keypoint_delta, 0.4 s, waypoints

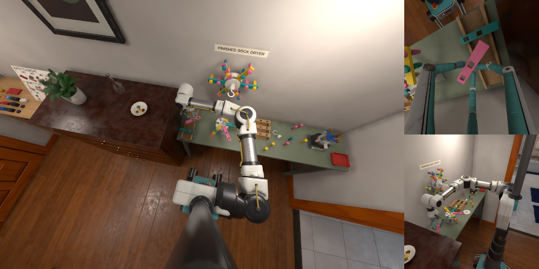R -66 929 488, 11 99 -8, -42 12 90, 21, tips 0 -23 199, 10 10 197, -10 10 197. Base. Camera 1853, 0 93 36, 100 0 0

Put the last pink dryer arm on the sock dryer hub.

R596472510509503556496497505t500509498i497494498m501495499 B500500500
